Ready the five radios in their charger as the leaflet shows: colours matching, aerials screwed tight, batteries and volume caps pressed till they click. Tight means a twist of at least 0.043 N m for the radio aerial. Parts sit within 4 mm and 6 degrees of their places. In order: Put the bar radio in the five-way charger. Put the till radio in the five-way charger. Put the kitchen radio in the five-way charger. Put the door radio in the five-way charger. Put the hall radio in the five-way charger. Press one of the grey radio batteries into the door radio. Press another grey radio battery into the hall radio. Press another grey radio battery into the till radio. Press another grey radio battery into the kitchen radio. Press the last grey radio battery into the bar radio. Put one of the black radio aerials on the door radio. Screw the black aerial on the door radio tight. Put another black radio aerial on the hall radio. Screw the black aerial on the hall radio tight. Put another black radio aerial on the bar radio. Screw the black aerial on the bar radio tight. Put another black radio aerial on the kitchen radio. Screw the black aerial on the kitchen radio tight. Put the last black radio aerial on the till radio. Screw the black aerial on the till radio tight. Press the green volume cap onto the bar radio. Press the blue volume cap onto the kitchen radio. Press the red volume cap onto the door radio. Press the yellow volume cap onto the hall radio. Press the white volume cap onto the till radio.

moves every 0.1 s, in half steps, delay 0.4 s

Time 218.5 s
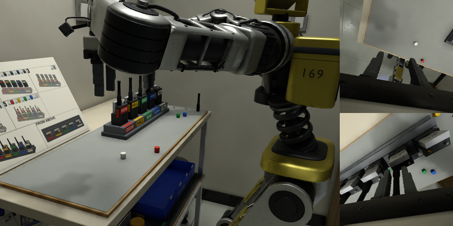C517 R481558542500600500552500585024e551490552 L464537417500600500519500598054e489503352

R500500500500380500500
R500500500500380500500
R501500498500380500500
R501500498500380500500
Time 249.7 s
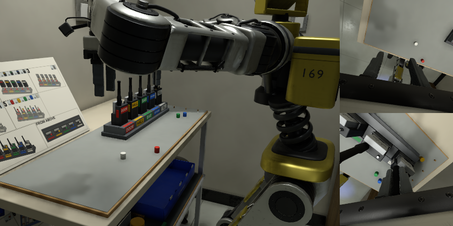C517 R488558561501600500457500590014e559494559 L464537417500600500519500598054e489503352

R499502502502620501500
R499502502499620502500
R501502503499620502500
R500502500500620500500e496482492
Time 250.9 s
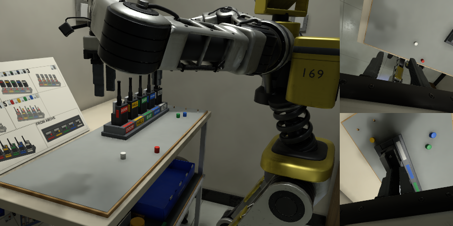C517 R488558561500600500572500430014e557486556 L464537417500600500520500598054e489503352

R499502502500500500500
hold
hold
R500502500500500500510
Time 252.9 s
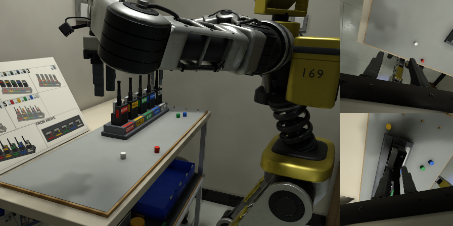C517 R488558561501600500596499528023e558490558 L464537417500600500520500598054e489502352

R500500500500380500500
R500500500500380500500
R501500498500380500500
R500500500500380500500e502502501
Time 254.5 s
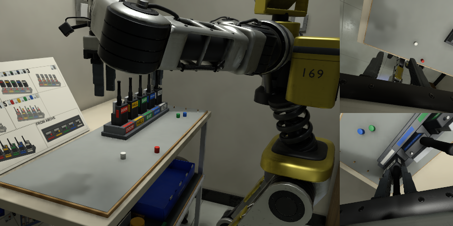C517 R488558561500600500424500435023e560497561 L464537417500600500520500598054e489502352

hold
R500500500500504500495
R500500500500540500500
R500500500500588500500
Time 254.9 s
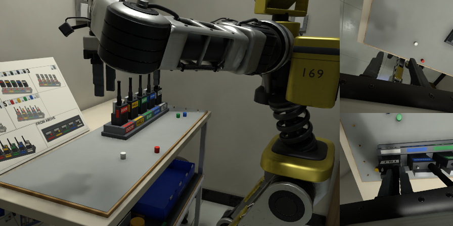C517 R488558561500600500483500401014e560498561 L464537417500600500520500598054e489502352

R500500500500614500500e499490497
R498500499500618500500
R498500499500620500500
R500500500499620502500
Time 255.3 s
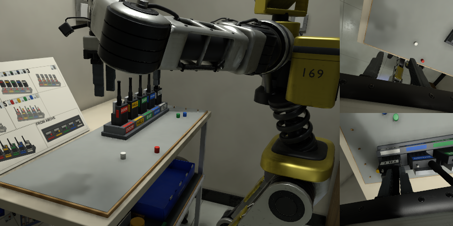C517 R488558561500600500454500411014e560498561 L464537417500600500519500598054e489502352

R500500500499620502500
R498500499500620500500e500486496
R498500499500620500500
R497500501500620500500
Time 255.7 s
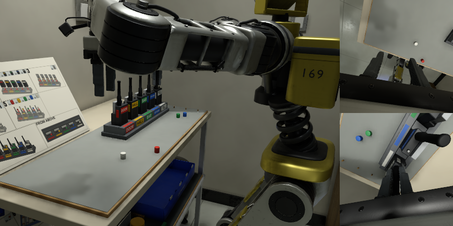C517 R488558561501600500405501469014e559497560 L464537417500600500519500598054e489503352

R497500501499620502500
R497500501502620501500
R500500500502620501500
R499500502502620501500
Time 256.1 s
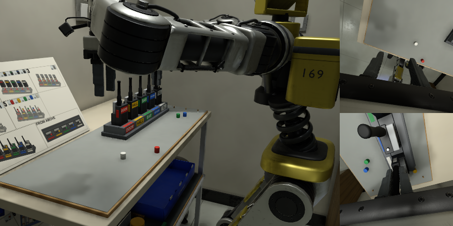C517 R488558561501600500416501554014e559495560 L464537417500600500519500598054e489503352

R499500502499620502500e499486497
R499500502500620500500
R499500502502620501500
R500500500502620501500
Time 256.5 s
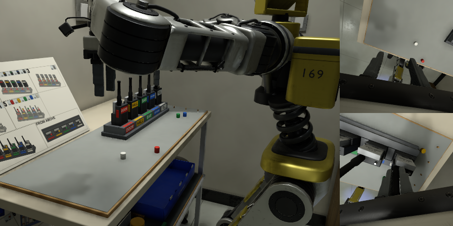C517 R488558561500600500489500599014e559494559 L464537417500600500520500598054e488503352

R500500500500620500500
R500500500500620500500
R500500500500620500500e498484493
R500502500500620500500
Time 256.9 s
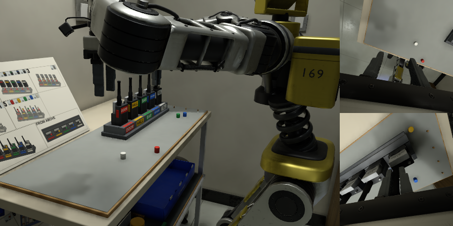C517 R488558561500600500571500571014e558491559 L464537417500600500520500598054e489502352

R500502500500620500500
R500500500499620502500
R500500500499620502500
R500500500500618500500
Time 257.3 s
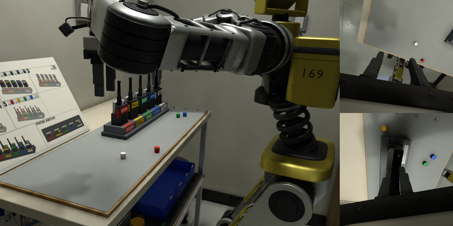C517 R488558561500600500599500490014e558489558 L464537417500600500519500598054e489502352

R500500500500580500500
R500500500500534500500
hold
hold
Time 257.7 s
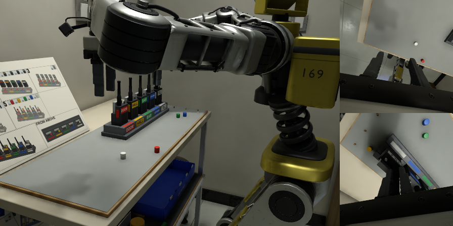C517 R488558561500600500555500416014e558486557 L464537417500600500519500598054e489503352

R500500500500498500510
R500500500500500500509
hold
hold
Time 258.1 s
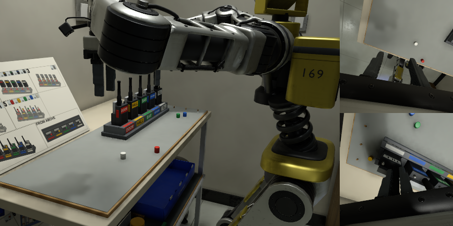C517 R488558561500600500531500405014e557485556 L464537417500600500519500598054e489503352

R500500500502496501500
R500500500500460500500
R499500502500414500500e503504503
R499500502500388500500
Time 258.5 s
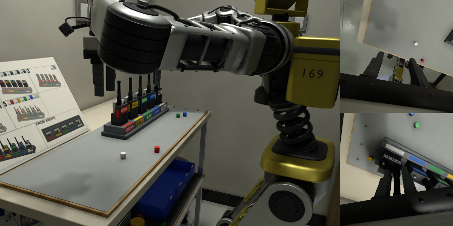C517 R488559561500600500531500405023e557485556 L464537417500600500520500598054e489503352

R500500500500382500500
R500502500500382500500
R500500500500382500500
R500500500500382500500
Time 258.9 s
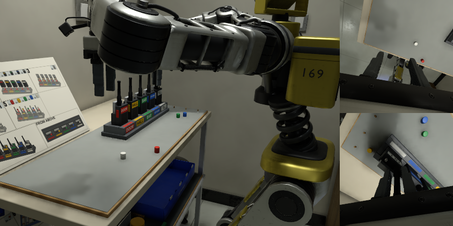C517 R488558561500600500575500434023e558486557 L464537417500600500520500598054e489502352

R500500500500382500500
R499500502500382500500
R497500501500382500500
R498500499500382500500e500504500
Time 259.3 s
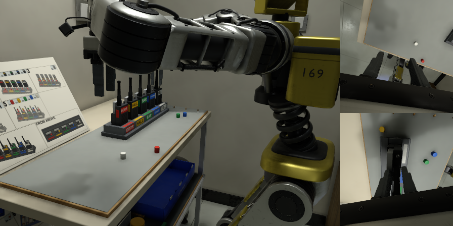C517 R488558561500600500600500504023e558489558 L464537417500600500520500598054e489502352

R501500498500382500500
R501500498500380500500
R500500500500384500487
R500500500500422500500
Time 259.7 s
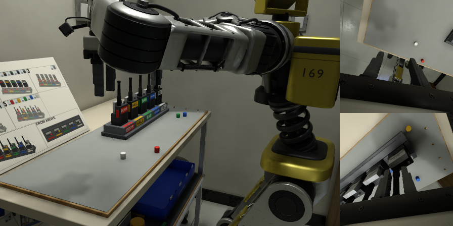C517 R488558561500600500560500580023e559492559 L464537417500600500519500598054e489502352

R500500500500468500500
hold
R500500500500504500495
R500500500500540500500
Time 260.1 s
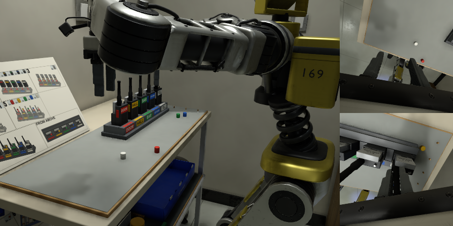C517 R488558561500600500481500598014e559493559 L464537417500600500519500598054e489503352

R499500502500586500500
R499500502500612500500e498486495
R500500500500618500500
R500500500500618500500
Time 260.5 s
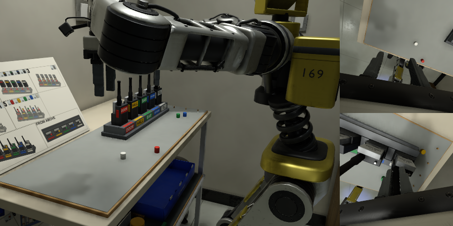C517 R488558561500600500486500599014e559494560 L464537417500600500519500598054e489502352

R500500500500618500500
R500500500500618500500
R500500500502618501500
R500500500502618501500
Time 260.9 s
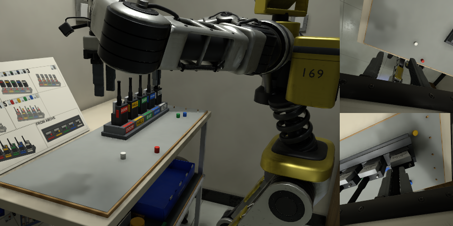C517 R488559561500600500556500583014e559492559 L464537417500600500520500598054e489502352

R499500502499618502500e498482493
R499500502499618502500
R500500500500618500500
R500500500500620500500
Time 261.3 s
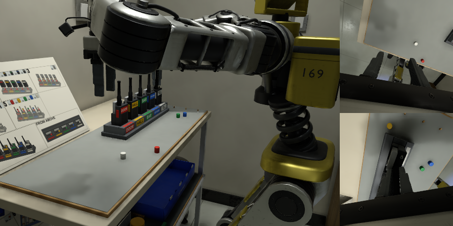C517 R488559561500600500600500499014e558489558 L464537417500600500520500598054e489502352

R500500500500616500500
R500500500500580500500
R500500500500534500500
hold
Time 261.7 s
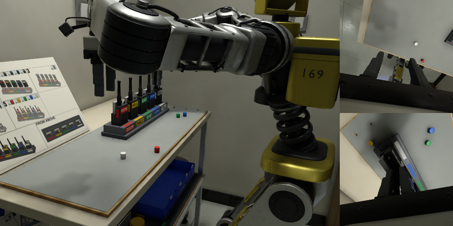C517 R488559561500600500571500430014e558487557 L464537417500600500519500598054e489503352

hold
R500500500500500500510
R500500500500500500509
hold
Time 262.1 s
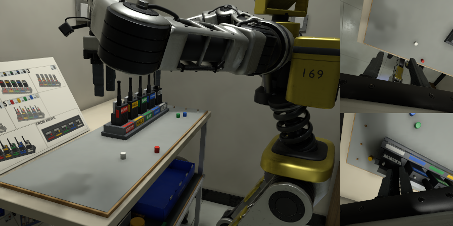C517 R488559561500600500532500405014e558485556 L464537417500600500519500598054e489503352

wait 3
R504470501501494498511
R509442503501490498500
R516432504501490496500
R526446505502488494500
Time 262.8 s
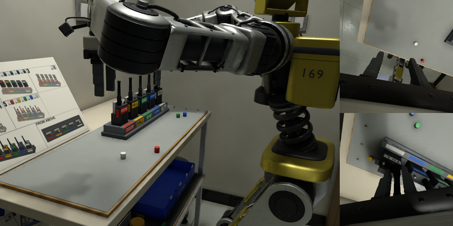C517 R488559561500600500532500405023e558485556 L464537417500600500520500598054e489503352

R538478506505480491500
R552514504507466488500
R566548494511450483500e530510524
R572570484516438480500e527520525
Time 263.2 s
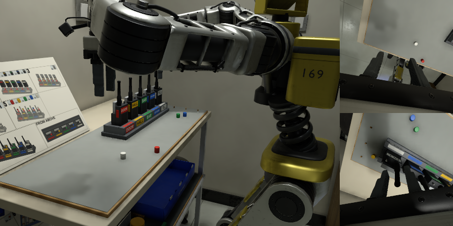C517 R490549561502600500537500407034e560481556 L464537417500600500520500598054e488503352

R560586469517438483500e511534521
R544594456516444485500e490536509
R528594448515450488500e474542501
R519588447514458490500e466542494
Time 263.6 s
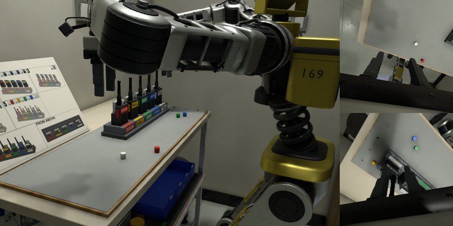C517 R501550562509599507559500419034e566479559 L464537417500600500519500598054e489502352

R509572459510470495500e469540493
R505556476507484498500e480536497
R500532487503494499500
R500512496500498500500
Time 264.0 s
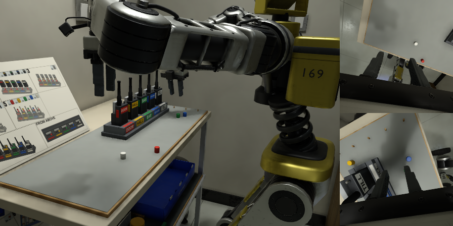C517 R511570553514596525587500451034e565487561 L464537417500600500519500598054e489502352

R500500500
hold
R499502502
R502516501
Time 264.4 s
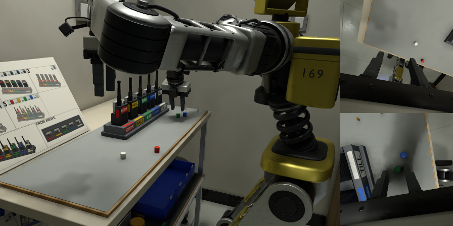C517 R512582547512594532594500465034e560494560 L464537417500600500519500598054e489503352

R502530501e497528503
R502532501e502536507
R502528501e500530504
R500516500e501514503
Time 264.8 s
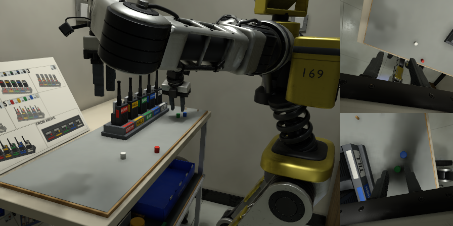C517 R512582547512594532594500465034e560494560 L464537417500600500519500598054e489503352

hold
hold
R500500500500500500466
hold
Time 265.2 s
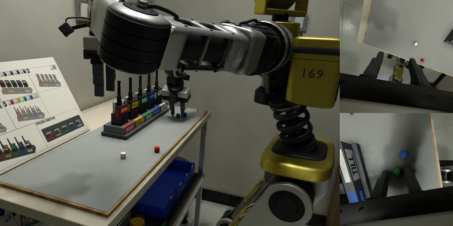C517 R513588547512594532594500465034e560500561 L464537417500600500520500598054e489503352

hold
hold
hold
hold
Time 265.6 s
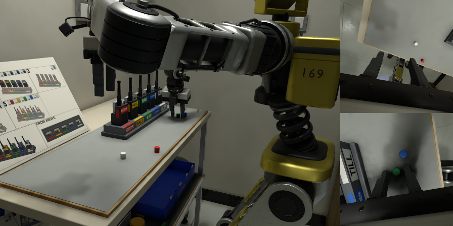C517 R513589547512594532594500465015e559501561 L464537417500600500520500598054e489502352

R490476492500478500500
R476450483500454500500
R459432472500428500500
R449426464500406500500
R444422460500396500500e512452496
R443420458500394500500e516454497
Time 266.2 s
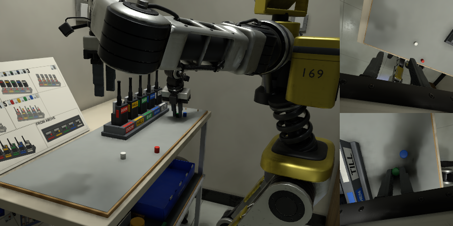C517 R512587546510594533596500471015e560500561 L464537417500600500519500598054e489502352

R444420454500394500500e519464501
R448424455500396500500e518474502
R454436462500410500500
R459450472500428500500
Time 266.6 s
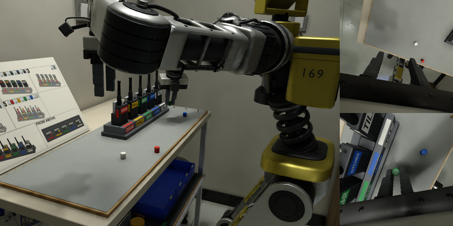C517 R502572539488594532594500534015e561490560 L464537417500600500519500598054e489502352

R456478486500452500500
R451502499500474500500
R452518510500488500500
R458520515
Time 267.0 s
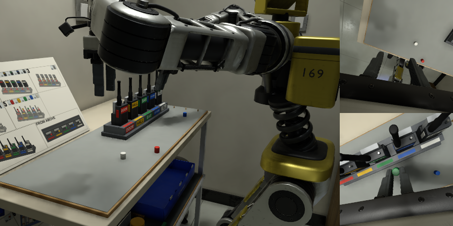C517 R489554529469594514541500591015e565484560 L464537417500600500520500598054e489502352

R475514510
hold
hold
hold
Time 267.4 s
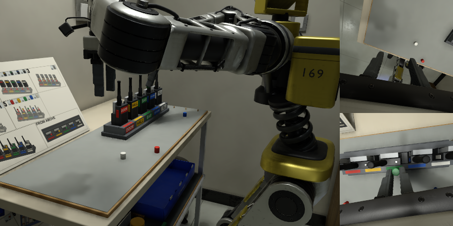C517 R481554529467594508524500597015e560487559 L464537417500600500519500598054e489502352

R500504500
R500510500
R500516500
R500518500
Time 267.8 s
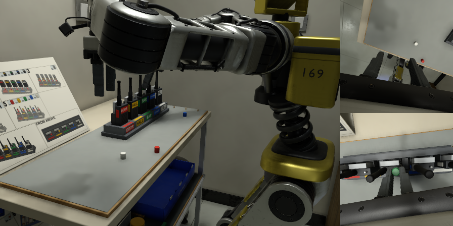C517 R477556531467594508523500597015e558489558 L464537417500600500520500598054e489502352

R500518500
R500516500
R500514500
R500514500
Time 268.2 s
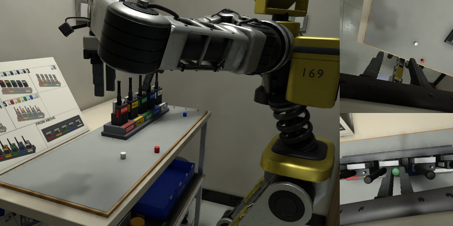C517 R477558531467594508523500597015e558489558 L464537417500600500519500598054e489502352

R500516500
R500522500
hold
hold
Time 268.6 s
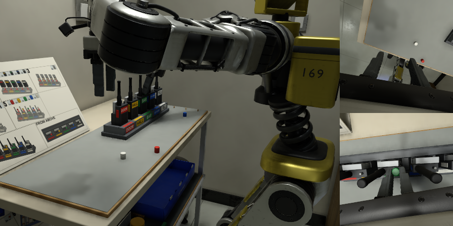C517 R477561531467594508523500597015e558491558 L464537417500600500519500598054e489502352

R500512500
R500504500
hold
hold
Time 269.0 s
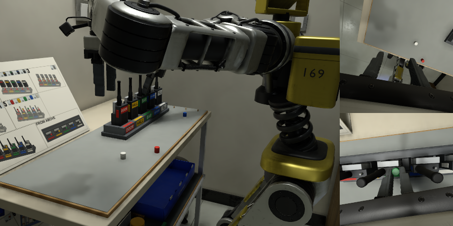C517 R477561531466594508523500597015e558491558 L464537417500600500520500598054e489502352

hold
hold
R500504500500500500510
R500504500500500500506
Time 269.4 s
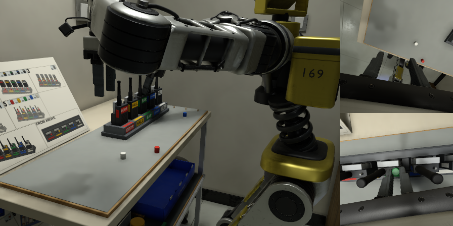C517 R477561531466594508523500597015e558491558 L464537417500600500519500598054e489502352

hold
hold
hold
hold
R518478496500500500513e516478504
